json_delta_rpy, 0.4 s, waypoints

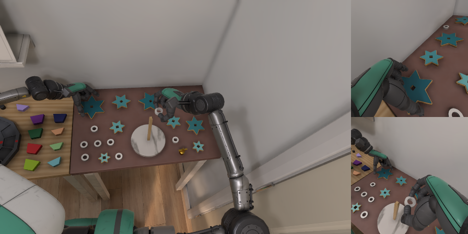R 483 -300 1027, -15 38 -91, 94 34 0, 11, tips 18 28 107, 18 63 109, 6 45 63, -10 43 56, -22 42 51. L 613 -32 851, -17 -38 -91, -92 39 1, 67, tips 15 9 124, 15 -102 125, 6 -44 74, -10 -40 66, -21 -39 60. Base. Camera 103 -249 1667, 49 -15 -86, -3 -99 15

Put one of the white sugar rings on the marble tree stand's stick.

{"right": {"position": {"x": -8.1, "y": 11.7, "z": -0.5}, "rotation": {"roll": 0.0, "pitch": 0.1, "yaw": 0.0}, "grip": 0.09, "thumb": {"thumb_x": -1.0, "thumb_y": -1.0, "thumb_z": -2.0}, "index": {"index_x": 0.2, "index_y": -4.7, "index_z": -2.5}, "middle": {"middle_x": 0.0, "middle_y": -1.0, "middle_z": 2.0}, "ring": {"ring_x": 0.0, "ring_y": 0.0, "ring_z": 2.2}, "little": {"little_x": 0.6, "little_y": -0.7, "little_z": 0.9}}, "left": {"position": {"x": 4.1, "y": -2.8, "z": -17.9}, "rotation": {"roll": 0.0, "pitch": 0.0, "yaw": 0.5}, "grip": 0.51, "thumb": {"thumb_x": 0.0, "thumb_y": -13.7, "thumb_z": 0.2}, "index": {"index_x": 0.0, "index_y": 11.7, "index_z": 0.2}, "middle": {"middle_x": 0.0, "middle_y": 0.0, "middle_z": 0.1}, "little": {"little_x": 0.2, "little_y": 0.0, "little_z": 0.1}}, "base": {"forward": 0.1, "left": 0.0, "turn_left": 0.0}}
